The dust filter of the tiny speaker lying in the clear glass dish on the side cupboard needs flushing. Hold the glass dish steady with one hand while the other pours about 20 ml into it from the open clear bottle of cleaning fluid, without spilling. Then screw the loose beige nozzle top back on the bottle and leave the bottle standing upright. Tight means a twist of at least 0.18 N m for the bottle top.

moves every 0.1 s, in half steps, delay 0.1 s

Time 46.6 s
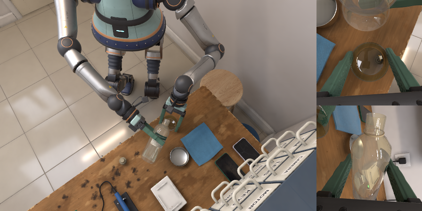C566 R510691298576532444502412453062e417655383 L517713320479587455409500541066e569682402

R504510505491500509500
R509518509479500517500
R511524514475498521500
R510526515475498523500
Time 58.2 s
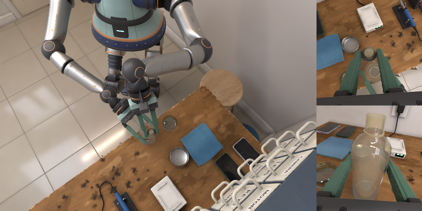C566 R499691303572525436434499425062e400660384 L500663299520582446406500465029e542641369

R502512499 L499502498
hold
hold
hold
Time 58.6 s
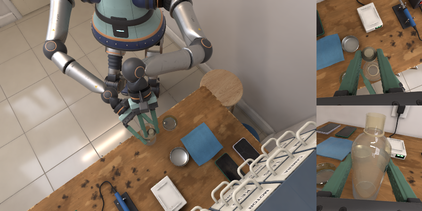C566 R499691303572525436434499425062e400660384 L499663299520582446406500465029e542641369

hold
L501502497
hold
L501502497
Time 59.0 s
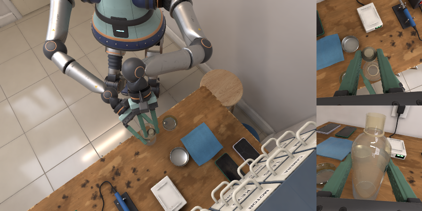C566 R499691303572525436434499425062e400660384 L499663299520582446406500465029e541641369

hold
hold
L495504509
L489506519
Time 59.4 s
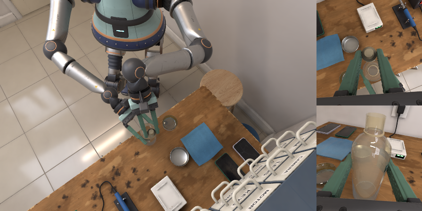C566 R499691303572525436434499425062e400660384 L499663299520582446406500465029e542641369

L484510527e503498501
L482514533e508492503
L487518524e511496504
L494524512e504506500
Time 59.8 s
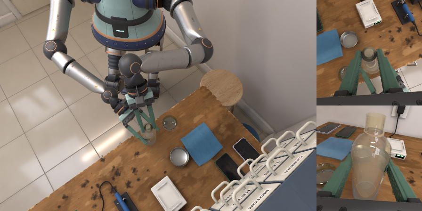C566 R499691303572525436434499425062e400661384 L496665305520581445406500465029e543641370

L499528503
L500526500
L499522498
L501516497
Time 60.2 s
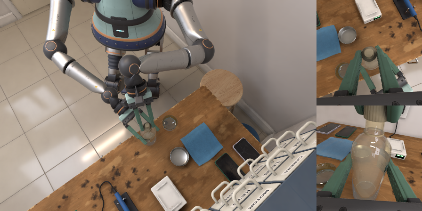C566 R499691303572525436434499425062e400661384 L495670306520582446406500465029e544643370

L499510498
hold
hold
L501510497501516502500
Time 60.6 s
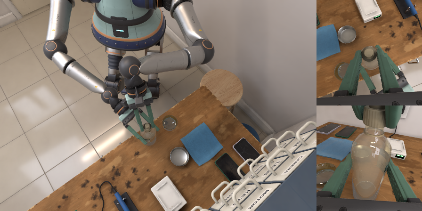C566 R499691303572525436434499425062e400661384 L495671306520581446406500465029e544643370

L498510496501532502500
L499510498501538502500
L497510499502540499500
L497510499502540499500
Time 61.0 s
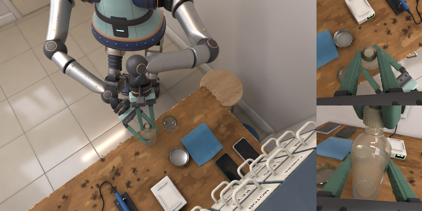C566 R499691303572525436434499425062e401661384 L495671306507582443401499487029e551645373

L497510499501538502500
L499510498501540502500
L497510499503540501500
L497510499502538499500
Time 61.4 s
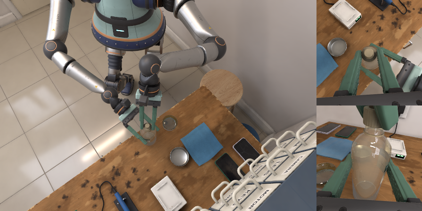C566 R499691303572525436434499425062e401660384 L495671306491581443401499515029e558646376

L497510499500540500500
L497510499501540502500
L497510499503540501500
L497510499503538501500
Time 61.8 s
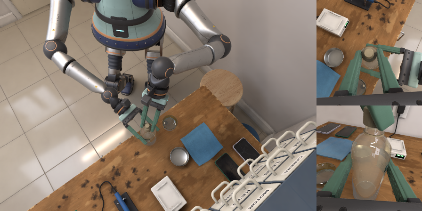C566 R499691303572525436434499425062e401660384 L495671306475581448410500543029e562647379

L498510501501536502515
R500512500 L500510500500524500513
hold
hold
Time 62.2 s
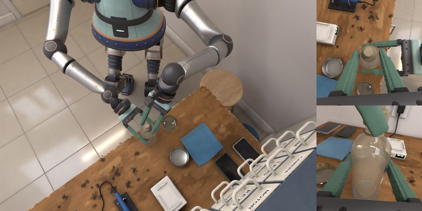C566 R499691303572525436434499425062e400660384 L495672306465582454421500561042e564648380

L499500498503498501500
L499502498513492494500
L502502499524486486500
L502502499530484483500
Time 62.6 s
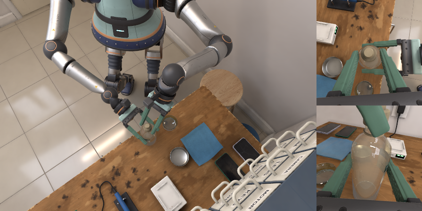C566 R499691303572525436434499425062e401660384 L495672306469585458418499558042e559646377

L502502499529482486500
L503502501528482484500
L503502501528482484500
L502502499528482484500
